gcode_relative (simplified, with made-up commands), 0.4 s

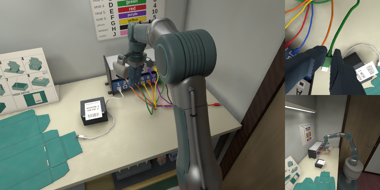R 598 79 177, 1 16 -99, -66 74 11, 12. Base. Camera -94 175 724, 73 -15 -67, -22 -97 -2

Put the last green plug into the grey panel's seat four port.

G91 G1 X48.4 Y-28.2 Z-6.3 A0.7 B0.5 C-16.3 S6.6
